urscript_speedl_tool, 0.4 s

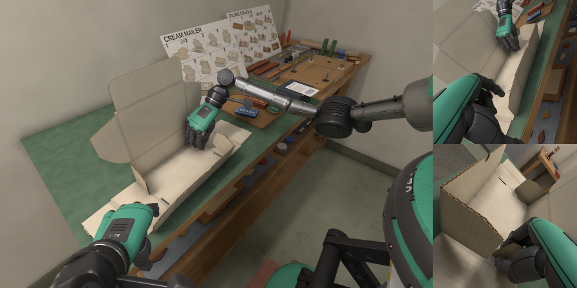R -55 459 531, -14 99 4, -64 -6 -77, 0, tips 17 41 123, 20 55 125, 4 52 126, -12 52 121, -26 50 109. L -126 393 188, -1 97 25, 1 25 -97, 52, tips 15 -1 125, 15 -93 126, 6 -44 74, -9 -40 66, -21 -39 59. Base. Camera 477, -1 65 76, 100 1 0

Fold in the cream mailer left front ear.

speedl(in_tool([0.000, 0.000, 0.000, 0.00, 0.00, 0.00]), a=5) # right
rq_move(255) # right
set_thumb([0.000, 0.000, 0.000]) # right
set_index([0.000, 0.000, 0.000]) # right
set_middle([0.000, 0.000, 0.000]) # right
set_ring([0.000, 0.000, 0.000]) # right
set_little([0.000, 0.000, 0.000]) # right
speedl(in_tool([-0.026, 0.028, 0.128, 0.00, 0.01, 0.11]), a=5) # left
rq_move(128) # left
set_thumb([0.000, -0.006, -0.003]) # left
set_index([0.000, 0.014, -0.001]) # left
set_middle([0.000, 0.000, 0.000]) # left
set_ring([-0.003, 0.000, 0.001]) # left
set_little([0.000, -0.003, 0.002]) # left
set_base([0.000, 0.000, 0.000])
